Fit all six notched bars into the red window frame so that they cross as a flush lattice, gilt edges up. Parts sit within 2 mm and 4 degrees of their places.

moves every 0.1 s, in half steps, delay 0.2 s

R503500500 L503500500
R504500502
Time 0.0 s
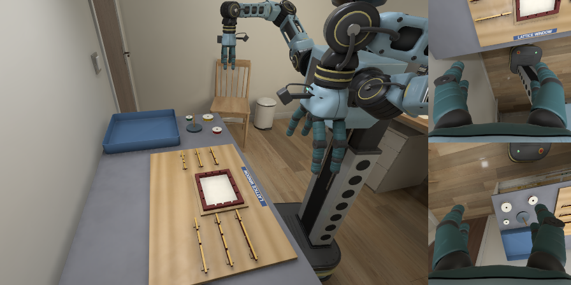C533 R518560516500600500505500400112t519434631i519566631m481566631r481434631e587509550 L550562340500600500495500600111t519566631i519434631m481434631r481566631e623521319

R504500509498504501500
R508500524494510502500
R514502539490516503500
R519506553485522504500
R524516559482526503500e543554545
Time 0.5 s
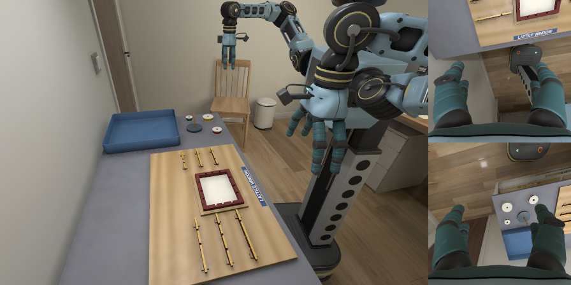C533 R519560519499600497501497400112t519434631i519566631m481566631r481434631e589511552 L550563340500600500495500600111t519566631i519434631m481434631r481566631e623521319

R527526560477528502500e547570550
R528540549470528500500e544592552
R525554527464524499500e532614551
R518566497460518497500e514630542
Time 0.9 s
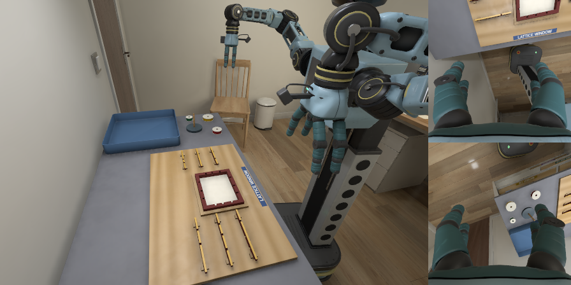C533 R523564528496599485485484402112t519434631i519566631m481566631r481434631e596522560 L550562340500600500495500600111t519566631i519434631m481434631r481566631e623521319

R507572460458510494500e491644532
R495572426460500493500e465642516
R481568407464496492500e442632498
R471562394471492491500e430598487
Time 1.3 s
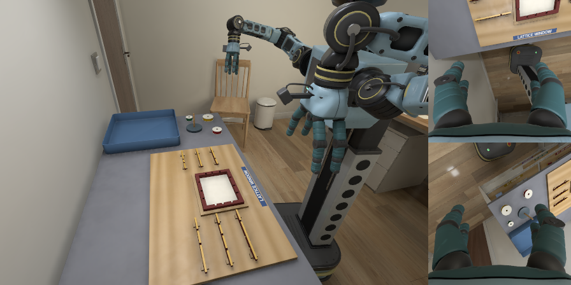C533 R524573526496594465477465409112t519434631i519566631m481566631r481434631e598538566 L550562340500600500495500600111t519566631i519434631m481434631r481566631e623521319

R465554382480488493500e418568476
R465542372488482494500e406540467
R469534364498478494500e397520459
R474528365508476497500e395498453
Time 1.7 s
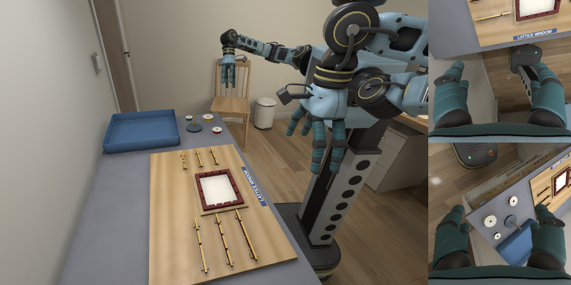C533 R520584508502587451480452415112t519434631i519566631m481566631r481434631e588556564 L550562340500600500495500600111t519566631i519434631m481434631r481566631e623521319

R480524373516476501500e400476449
R487520388525476504500e404456444
R489518408530478507500e417440445 L503498500e500494503
R492516432537482510500e431428444
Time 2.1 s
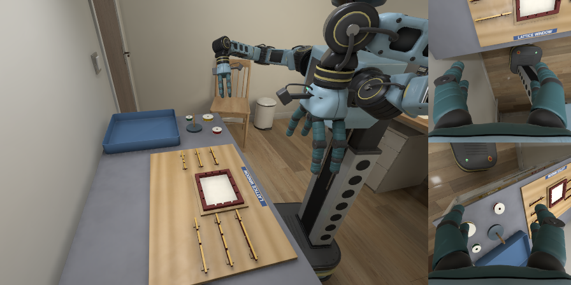C533 R515589487511589455490456411112t519434631i519566631m481566631r481434631e571558557 L550562340500600500495500600111t519566631i519434631m481434631r481566631e623522319

R488514454540486513500e444422447
R487512475541490515500e456424451
R484508492538494514500e469422455
R482506503534498515500e479430461
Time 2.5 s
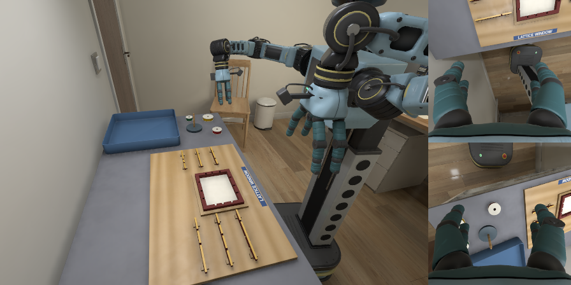C533 R513592475509597478503478402112t519434631i519566631m481566631r481434631e556545546 L550562340500600500495500600111t519566631i519434631m481434631r481566631e623521319

R484502512530500513500e487442470
R486498515523500511500e492456476
R490498513516500508500e497466482
R494498509509500506500e497482490
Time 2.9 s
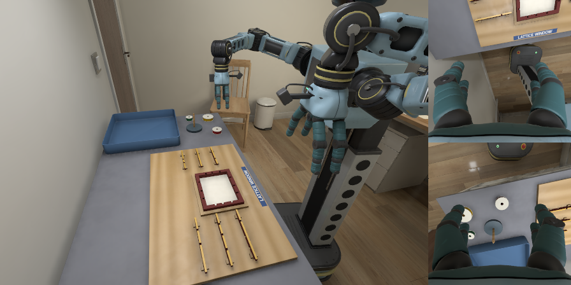C533 R510593476503600494505494400112t519434631i519566631m481566631r481434631e554536542 L550562340500600500495500600111t519566631i519434631m481434631r481566631e623521319

Re498492494
hold
hold
hold
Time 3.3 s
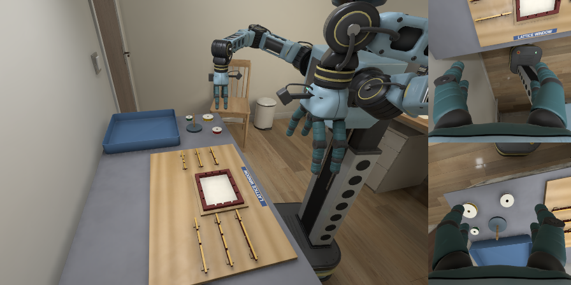C533 R509593477500600500505500400112t519434631i519566631m481566631r481434631e553532540 L550562340500600500495500600111t519566631i519434631m481434631r481566631e623521319

hold
R503498500
R504498502
hold
R504498502
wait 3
L499500498501498502500
L492506493507496502500e497520490
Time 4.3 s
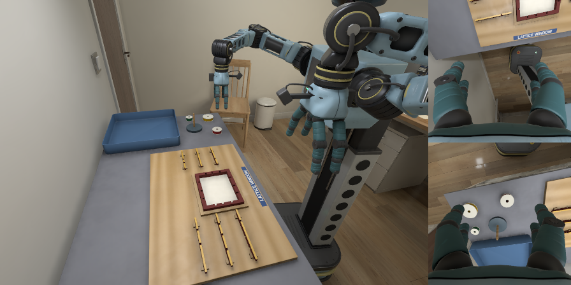C533 R509592477500600500505500400112t519434631i519566631m481566631r481434631e554532540 L550562340500600500495500600111t519566631i519434631m481434631r481566631e623521319

L482514486515490506500e491540482
L469524478522486509500e481566471
L452538476527482510500e468586467
L436552480533482508500e449606465
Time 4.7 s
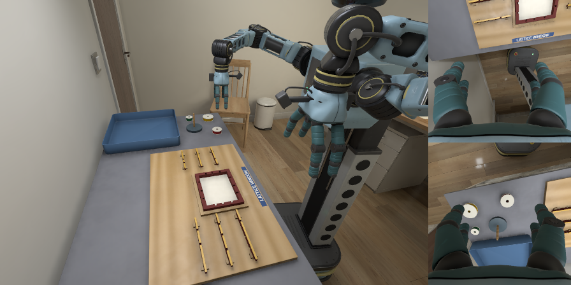C533 R509592478500600500505500400112t519434631i519566631m481566631r481434631e554532540 L547564338497600507491493599111t519566631i519434631m481434631r481566631e622526317

L417570492536482505500e426616470
L399582515537486503500e403624483
L382592542533490498500e379622498
L372596575527498493500e354606518
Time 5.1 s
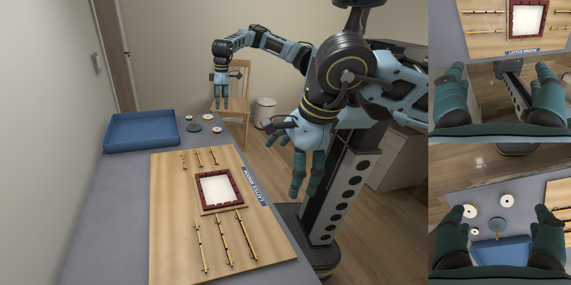C533 R509592477500600500505500400112t519434631i519566631m481566631r481434631e554532540 L537572336493597524482475595111t519566631i519434631m481434631r481566631e615539313

L364590608514504489500e337586541
L364576638500510487500e326560564
L369558656487516490500e326530584
L384540663477518492500e335504600
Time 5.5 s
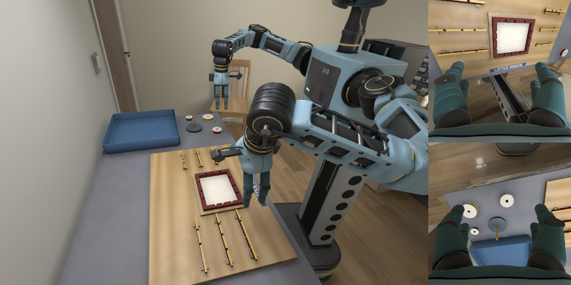C533 R509592477500600500505500400112t519434631i519566631m481566631r481434631e554532540 L513589350499592538479463590111t519566631i519434631m481434631r481566631e587560317

L399524657468518497500e354482608
L416508642461518504500e377466609
L430496624459516508500e398456608
L445486600461512511500e421454596
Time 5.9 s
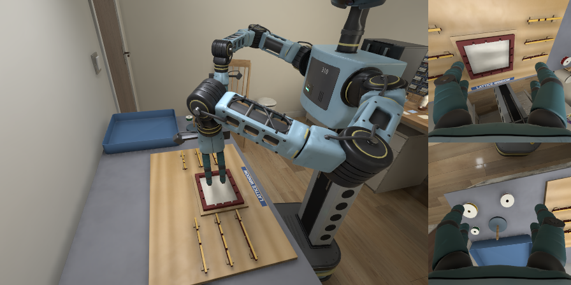C533 R509593478500600500505500400112t519434631i519566631m481566631r481434631e554532540 L498595372506596527486474596111t519566631i519434631m481434631r481566631e567561329

Re498502497 L457484577464508512500e442456580
L472484553473506510500e462468560
L483488530483504507500e480480537
Le489486518
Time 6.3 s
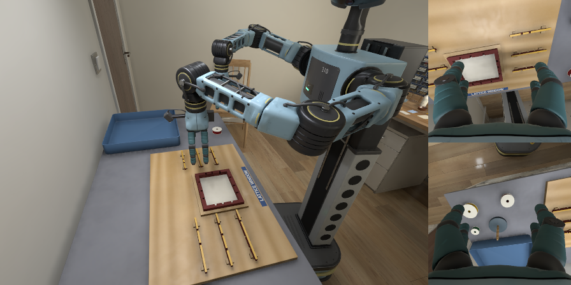C533 R509593478500600500505500400112t519434631i519566631m481566631r481434631e554532540 L488593389502600503494497600111t519566631i519434631m481434631r481566631e551552347

L499496506
hold
hold
hold
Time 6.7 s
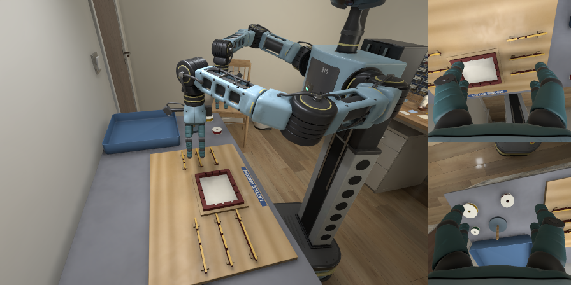C533 R509592478500600500505500400112t519434631i519566631m481566631r481434631e554532540 L486593390501600500495500600111t519566631i519434631m481434631r481566631e550550349

hold
hold
L504498499
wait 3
B501502501
B503511506
B506525514
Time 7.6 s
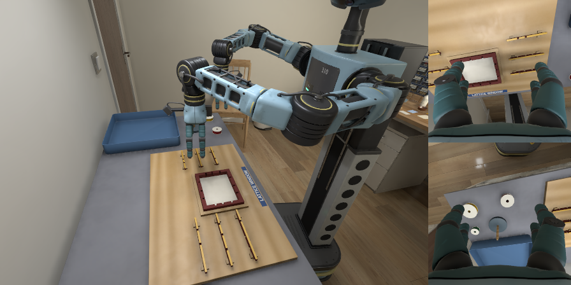C533 R509592478500600500505500400112t519434631i519566631m481566631r481434631e554532540 L487592390500600500495500600111t519566631i519434631m481434631r481566631e550550349

L502502489 B510539521
B513549527
B514555531
B514556531
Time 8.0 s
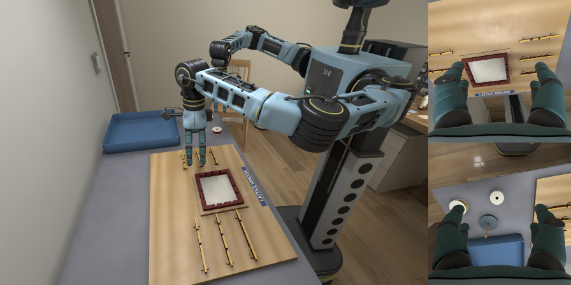C533 R505592460500600499510499400112t519434631i519566631m481566631r481434631e544532519 L487592372500600500491500600111t519566631i519434631m481434631r481566631e553550329

B513553529
L506494508498500501500 B511546525
L505496506 B509535520
B506521512
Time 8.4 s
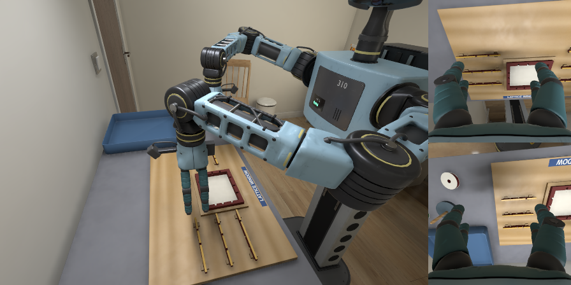C533 R499592427500600500518500402112t519434631i519566631m481566631r481434631e536532495 L489593338501600501482500598111t519566631i519434631m481434631r481566631e557550305

hold
hold
hold
hold
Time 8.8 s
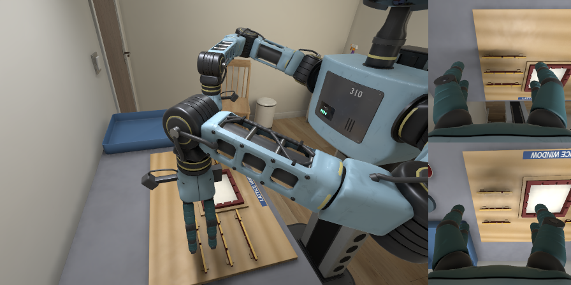C533 R498592412500600500522500402112t519434631i519566631m481566631r481434631e532532482 L491593322500600500478500598111t519566631i519434631m481434631r481566631e560550293

hold
hold
hold
hold
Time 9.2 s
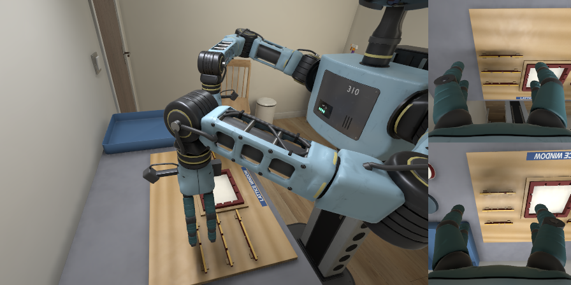C533 R498592413500600500522500402112t519434631i519566631m481566631r481434631e532532482 L491592323500600500478500598111t519566631i519434631m481434631r481566631e560550293

hold
R503506500e498508497 L503506500e498508504
R502520499e498522497 L502520499e498522504
R502540499e498538497 L502540499e498538504
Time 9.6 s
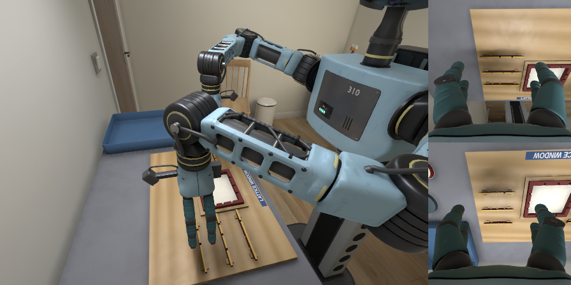C533 R498592413500600500522500402112t519434631i519566631m481566631r481434631e532532482 L491592323500600500478500598111t519566631i519434631m481434631r481566631e560550293

R503556500e498552497 L503556500e497552502
R503564500e498560497 L503564500e498560501
R503562500e498562497 L503562500e498562501
R503552500e499558498 L503550500e498556504
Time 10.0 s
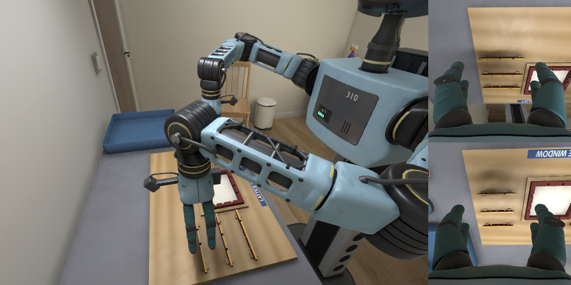C533 R498598413500600500522500402112t519434631i519566631m481566631r481434631e532537481 L491598323500600500478500598111t519566631i519434631m481434631r481566631e560555293

R503532500e500544497 L503532500e496542505
Re499522496
hold
hold
